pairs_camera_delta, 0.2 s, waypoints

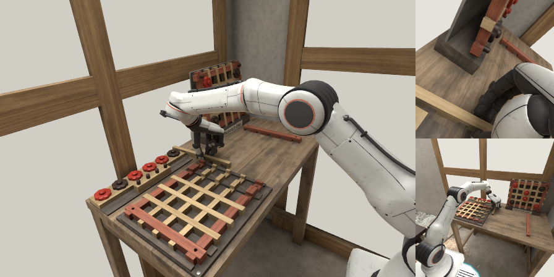R -8 69 999, 5 90 43, 64 -36 68, 24, tips 21 43 176, 34 88 178, 9 89 178, -14 57 94, -30 56 85. Base. Camera 524, -6 -90 -44

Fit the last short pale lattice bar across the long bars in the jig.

position x=+0 y=+1 z=+0 rotation rx=+0.1 ry=+0.0 rz=+0.0 grip=-2 thumb thumb_x=+0 thumb_y=+3 thumb_z=+0 index index_x=+0 index_y=-2 index_z=+0 middle middle_x=+0 middle_y=-3 middle_z=+0 ring ring_x=+0 ring_y=+0 ring_z=+0 little little_x=+0 little_y=+0 little_z=+0 | base forward=+0 left=+0 turn_left=+0.0
